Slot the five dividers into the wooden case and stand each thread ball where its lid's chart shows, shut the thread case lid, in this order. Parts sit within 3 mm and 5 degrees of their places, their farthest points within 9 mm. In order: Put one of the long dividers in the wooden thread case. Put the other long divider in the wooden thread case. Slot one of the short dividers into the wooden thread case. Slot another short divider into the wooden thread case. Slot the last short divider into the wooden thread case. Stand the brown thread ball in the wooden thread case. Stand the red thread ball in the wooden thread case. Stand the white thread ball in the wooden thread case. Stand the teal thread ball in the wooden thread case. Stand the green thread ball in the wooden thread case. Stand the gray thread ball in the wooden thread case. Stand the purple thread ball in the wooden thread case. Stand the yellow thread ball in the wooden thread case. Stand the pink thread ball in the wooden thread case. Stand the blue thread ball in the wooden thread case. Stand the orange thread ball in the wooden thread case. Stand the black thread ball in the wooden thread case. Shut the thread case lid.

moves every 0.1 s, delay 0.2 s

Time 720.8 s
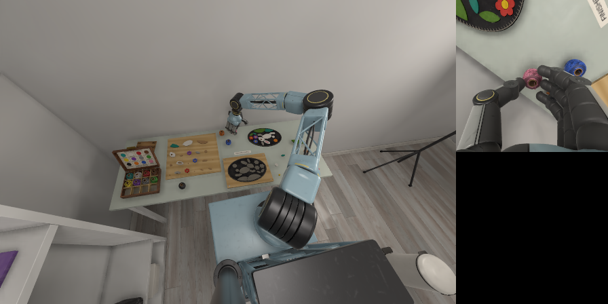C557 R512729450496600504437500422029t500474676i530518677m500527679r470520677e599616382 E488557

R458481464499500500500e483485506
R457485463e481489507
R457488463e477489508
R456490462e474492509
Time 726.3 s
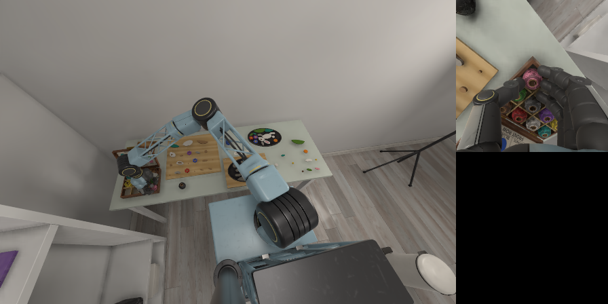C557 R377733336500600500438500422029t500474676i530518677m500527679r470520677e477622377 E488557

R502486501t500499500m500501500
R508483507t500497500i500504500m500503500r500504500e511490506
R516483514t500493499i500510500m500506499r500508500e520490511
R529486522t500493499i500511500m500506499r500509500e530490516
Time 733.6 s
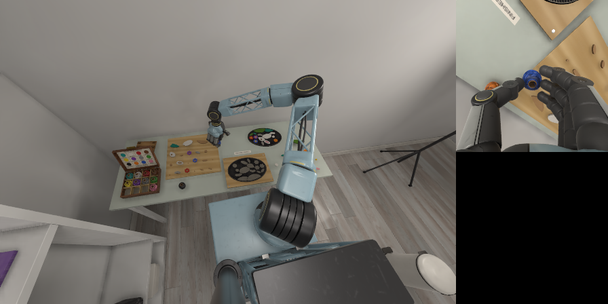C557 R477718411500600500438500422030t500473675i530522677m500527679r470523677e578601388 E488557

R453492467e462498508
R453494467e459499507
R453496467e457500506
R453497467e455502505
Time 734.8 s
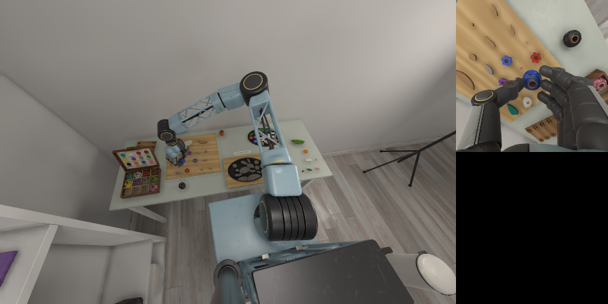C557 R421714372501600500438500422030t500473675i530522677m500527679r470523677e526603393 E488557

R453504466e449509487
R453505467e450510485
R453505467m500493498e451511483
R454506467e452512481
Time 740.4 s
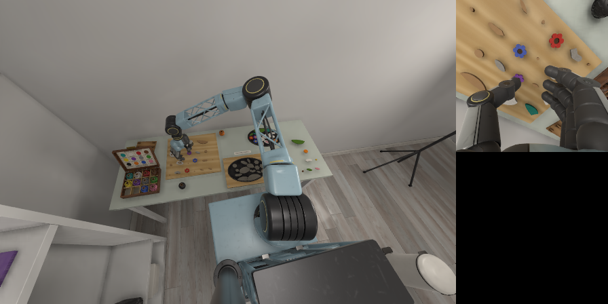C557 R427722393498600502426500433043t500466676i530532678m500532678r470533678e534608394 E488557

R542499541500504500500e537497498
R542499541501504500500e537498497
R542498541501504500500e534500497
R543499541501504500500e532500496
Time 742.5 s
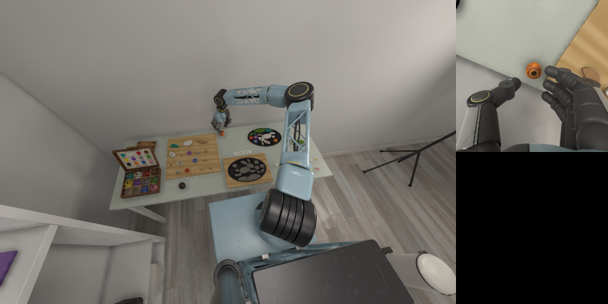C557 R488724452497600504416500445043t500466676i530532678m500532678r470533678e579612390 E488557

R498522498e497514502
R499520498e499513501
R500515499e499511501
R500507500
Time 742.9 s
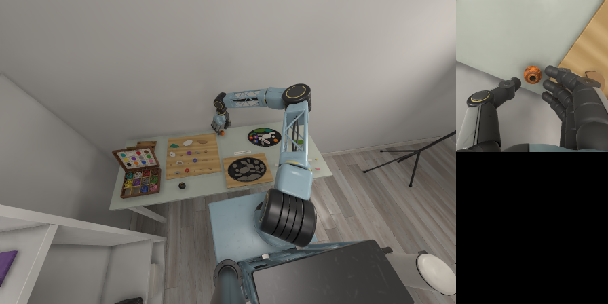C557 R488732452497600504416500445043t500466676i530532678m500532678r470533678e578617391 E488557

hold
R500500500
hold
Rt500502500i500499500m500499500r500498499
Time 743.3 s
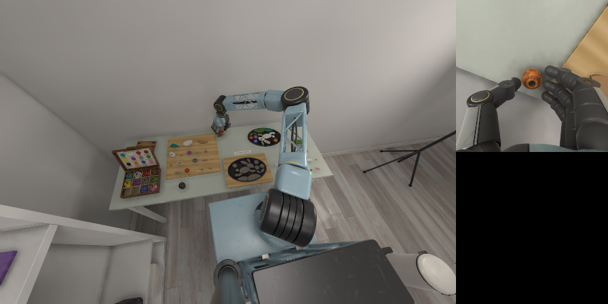C557 R487735451497600504416500445043t500466676i530532678m500532678r470533678e577618391 E488557

Rt500505500i500496500m500495500r500494499
Rt500508500i500492500m500492500r500491500
Rt500511500i500490500m500490500r500489500
Rt500504500i500498500m500498500r500498500
Rt500502499
Rt500503499i500502500m500498499r500502500
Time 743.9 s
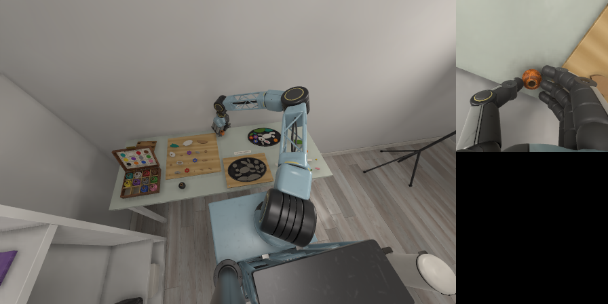C557 R488735451497600504416500445031t500472676i530526678m500526678r470525678e577618391 E488557

hold
Rt500505499i500498500m500495499r500498500
Rt500504499
hold
Rt500504499i500499500m500494499r500499500
Ri500499500
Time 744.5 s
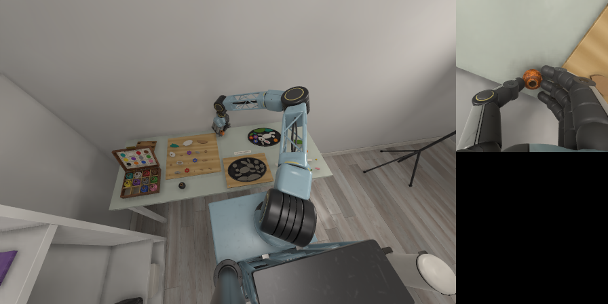C557 R487735451497600504416500445030t500474676i530524678m500527678r470523678e577618391 E488557

Rr500499500
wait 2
R499493499
R496486496
R489477489
R480473481e497482499
R470472473e490482501
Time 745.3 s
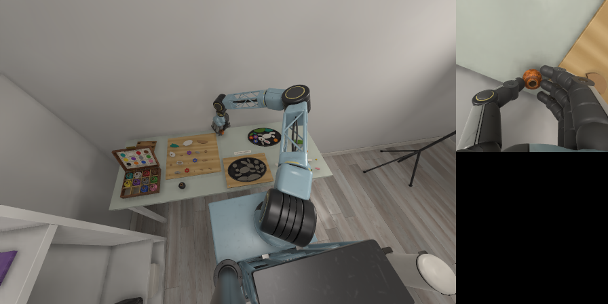C557 R486731450497600504416500445030t500474676i530524678m500527679r470522678e577616391 E488557

R463475467499499500500e484482502
R459480463499498500500e477485504
R457485462499497499500e475489504
R457490462499497499500e471494505
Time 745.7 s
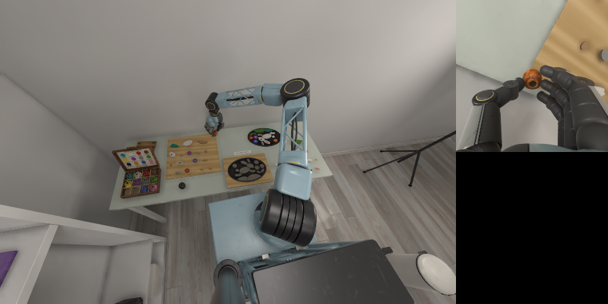C557 R474721439497600504417500444030t500474676i530524678m500527679r470522678e574608391 E488557

R456493462499496500500e469496505
R456496461499496500500e468495504
R456498461499496500500e466499504
R456500461499497500500e463503504
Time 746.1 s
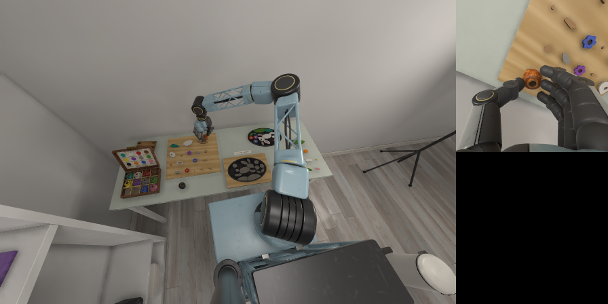C557 R456717423498600504420500440030t500474676i530524678m500527679r470522678e563605393 E488557

R456501462499496500500e462504503
R456501461499496500500e461504502
R456501461499496500500e459502500
R456501461499496500500e459504499
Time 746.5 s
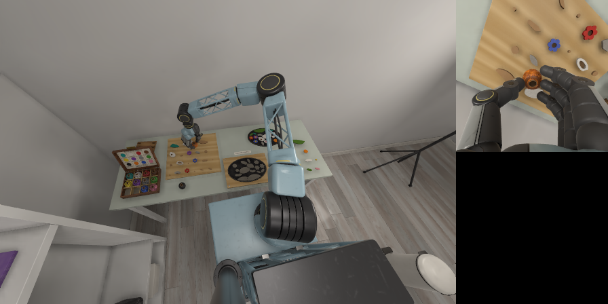C557 R437717407498600503423500436030t500474676i530524678m500527679r470522678e547604394 E488557

R456501461499496500500e456504497
R456501461499496500500e457506496
R456500461500496500500e455506494
R456500461500496500500e454506492
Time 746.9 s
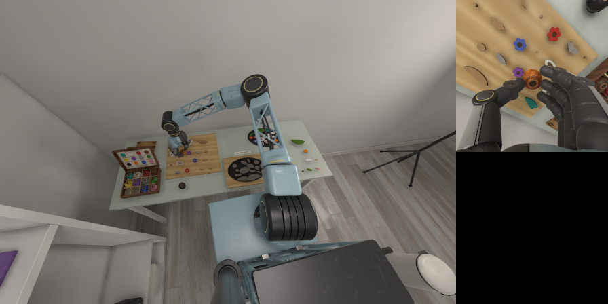C557 R419717391499600501426500432030t500474676i530524678m500527679r470522678e530606394 E488557

R456500461500496500500e453506490
R457501461499496500500e456507489
R457500462499496500500e456507487
R456500462499496500500e454506484
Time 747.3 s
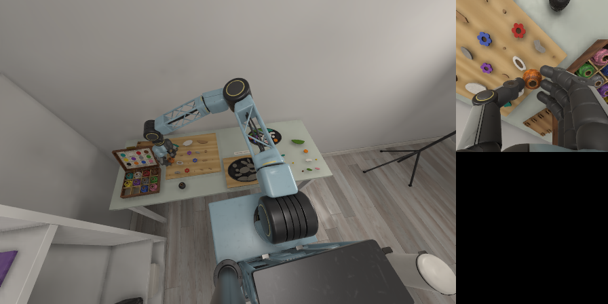C557 R399718374499600501431500428030t500474676i530524678m500527679r470522678e506609389 E488557

R456500461500497500500e454507482
R456501461500497500500e455507480
R457501461500497501500e454509478
R456501461500497501500e455511476
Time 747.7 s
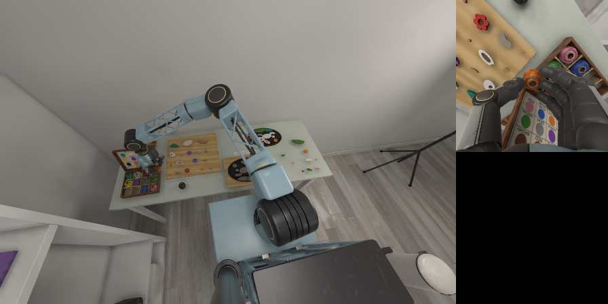C557 R383718360500600500434500425030t500474676i530524678m500527679r470522678e492611384 E488557

R456503461500498501500i500499500m500493498e456512474
R457505461500498500500e457510471
R460507463e459511470
R466510469e466512473
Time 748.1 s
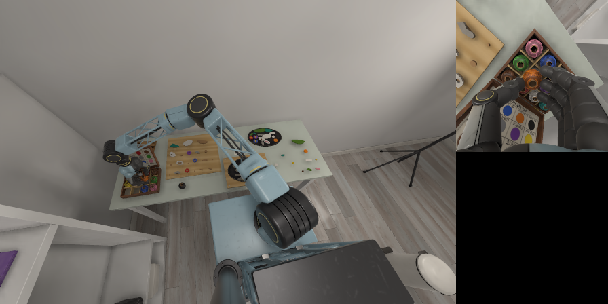C557 R364719344500600500437500423030t500474676i530523678m500527679r470522678e473615374 E488557

R473512476e474513478
R484514486
R493512494
R499507499
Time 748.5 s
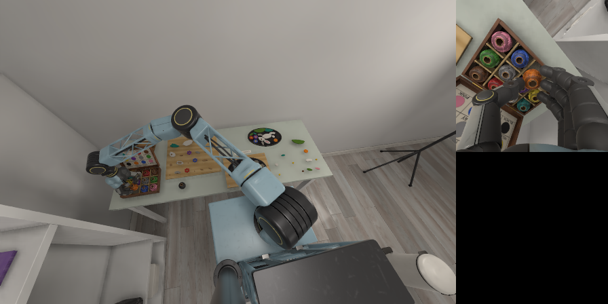C557 R351724331501600500437501422029t500474676i530523678m500527678r470522678e457621361 E488557

hold
hold
hold
hold
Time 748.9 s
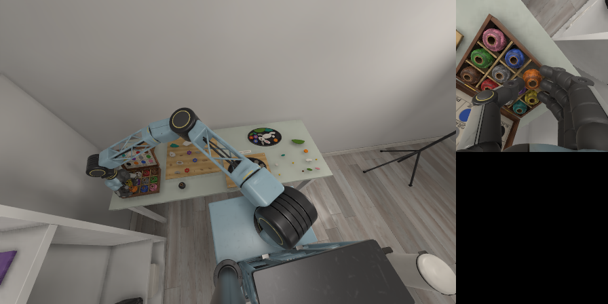C557 R350726331500600500437500422029t500474676i530523678m500527678r470522678e456622361 E488557

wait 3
R502504501
R502508501
R502512500
R500513500
R500513500
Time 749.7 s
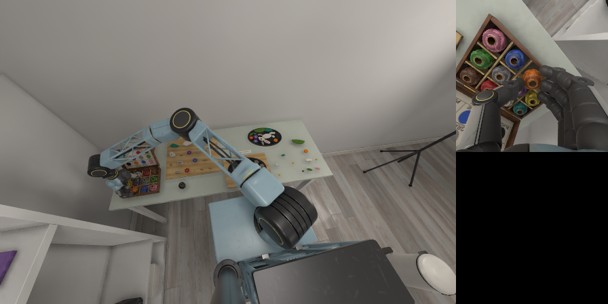C557 R351727331500600500437500422029t500474676i530523678m500527678r470522678e456622361 E488557

R500509500
R501504500
hold
hold
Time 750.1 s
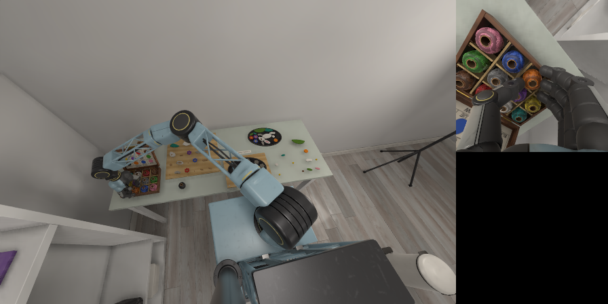C557 R351732331500600500437500422029t500474676i530523678m500527678r470522678e456625361 E488557

hold
R499499500t500502500m500496499
Rt500499500m500499500
R500498500i500501500m500501500r500501500
R500497500
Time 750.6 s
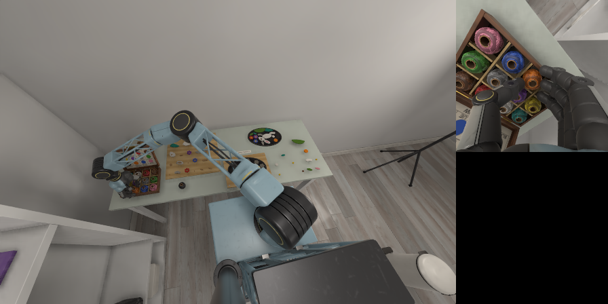C557 R351733331500600500437500422030t500474676i530523678m500527678r470522678e456625361 E488557

R501491500t500499500i500502500m500502500r500502500e502498503
R503485500i500502500r500502500e504494504
R512480501t500495500i500506500m500505500r500507500e511486510
R523478503t500493499i500508500m500505499r500508500e519483517
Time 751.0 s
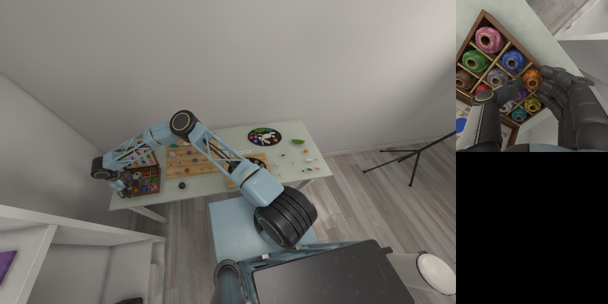C557 R351731331500600500438500422032t500473676i530524678m500528679r470523678e456624361 E488557

R538482505t500494499m500503499e530482525
R550487507t500496500r500504500e538479529
R557494506e543482530
R559499506e543487528
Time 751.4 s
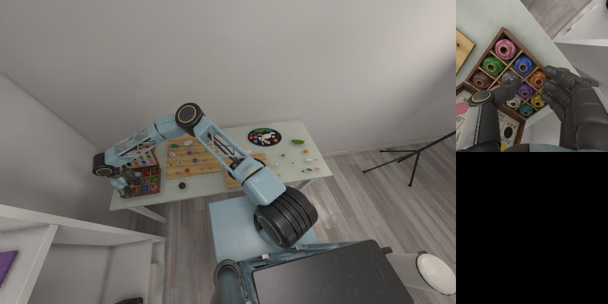C557 R359724332500600501437500422042t500467675i530531678m500533678r470531678e464619367 E488557

R559502506e544489526
R559502507e543490523
R559501507e545487521
R559500507e546487519
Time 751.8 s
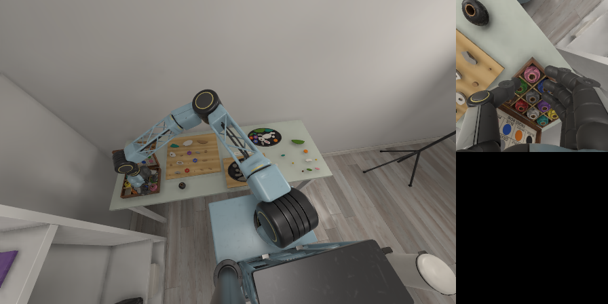C557 R383723335499600501437500422044t500465676i530532678m500533678r470533678e482612379 E488557

R558499507e546489517
R556498506e544489514
R549500505e539490511
R539502504e531493508
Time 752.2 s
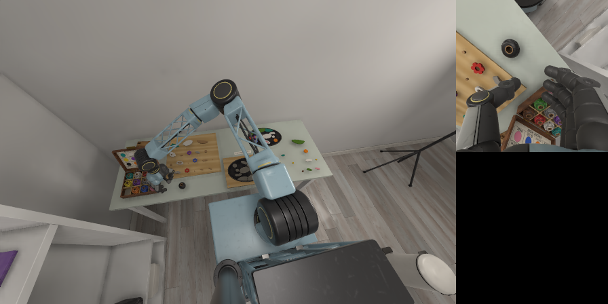C557 R406722338499600500438500422044t500465676i530532678m500533678r470533678e501606387 E488557

R525505503e519499505
R514507502
hold
R502502500
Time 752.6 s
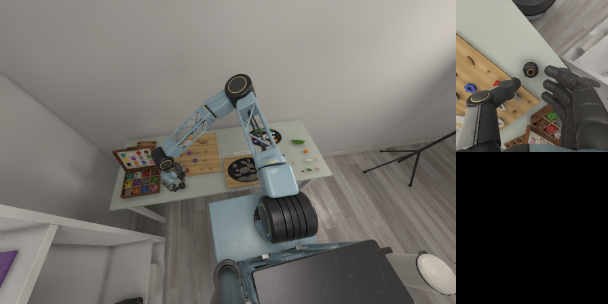C557 R423723339499600500438500422044t500465676i530532678m500533678r470533678e514604391 E488557

hold
R500500500
hold
hold
hold
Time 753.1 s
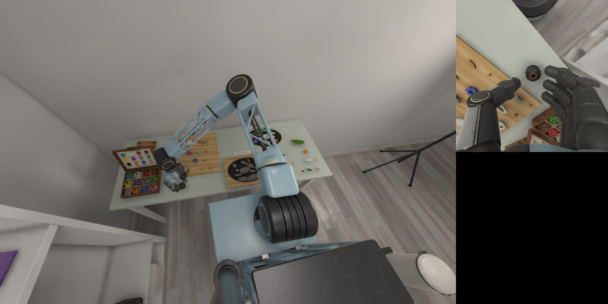C557 R424724339500600500437500422044t500465676i530532678m500533678r470533678e515604391 E488557

R500500500
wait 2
R499506500
R498512499
R498519499e495513501
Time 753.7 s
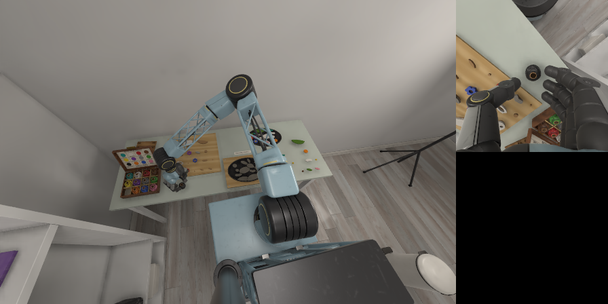C557 R424725339500600500437500422044t500465676i530532678m500533678r470533678e514605391 E488557

R498522499e494517501
R500521500e496515501
R500515500e496510500
R500507500
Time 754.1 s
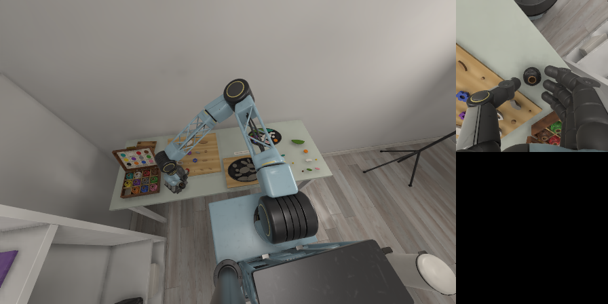C557 R423733339500600500438500422044t500465676i530532678m500533678r470533678e512609391 E488557

hold
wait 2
Rt500503500i500497500m500497500r500497500
Rt500507500i500494500m500494500r500493500
Rt500510500i500491500m500491500r500490500
